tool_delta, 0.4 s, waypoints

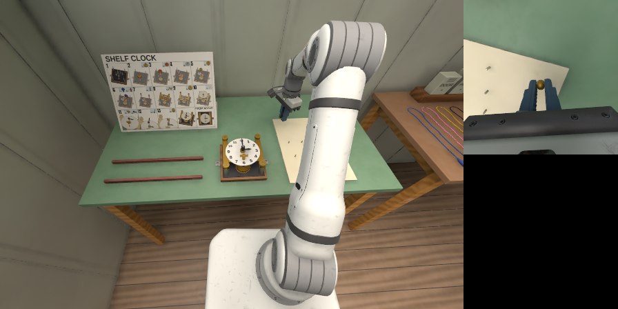R 232 565 642, 0 100 0, -41 -1 91, 12. Camera 625, 0 80 60, 100 0 0

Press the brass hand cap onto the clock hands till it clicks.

R633444453501499525488
